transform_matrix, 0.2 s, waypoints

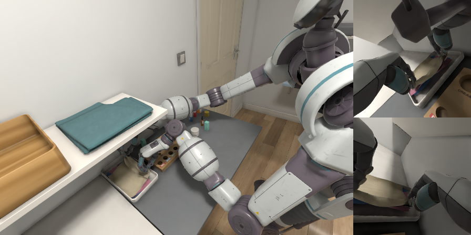R 862 71 91, 24 24 -94, 67 66 34, 0, tips 21 54 151, 29 67 153, 6 67 153. L 705 136 92, 22 22 -95, -67 -67 -31, 0, tips 21 -54 150, 30 -67 153, 5 -68 153. Base. Camera 356 604 755, 27 -78 -57, -96 -27 -9
right matrix: -0.705 0.668 0.238 0.862 0.709 0.662 0.243 0.071 0.005 0.340 -0.940 0.091; gripper: 0.000; thumb: 0.021 0.054 0.151; index: 0.029 0.067 0.153; middle: 0.006 0.067 0.153
left matrix: 0.707 -0.672 0.219 0.705 -0.707 -0.672 0.222 0.136 -0.002 -0.312 -0.950 0.092; gripper: 0.000; thumb: 0.021 -0.054 0.150; index: 0.030 -0.067 0.153; middle: 0.005 -0.068 0.153
base: 0.000 0.000 0.000

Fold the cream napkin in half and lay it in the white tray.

right matrix: -0.706 0.668 0.237 0.869 0.709 0.662 0.245 0.082 0.007 0.341 -0.940 0.099; thumb: 0.023 0.063 0.148; index: 0.029 0.060 0.150; middle: 0.006 0.066 0.152
left matrix: 0.707 -0.672 0.220 0.710 -0.707 -0.672 0.222 0.148 -0.001 -0.313 -0.950 0.101; gripper: 0.001; thumb: 0.023 -0.062 0.147; index: 0.030 -0.061 0.151; middle: 0.006 -0.067 0.153
base: -0.001 0.000 0.000
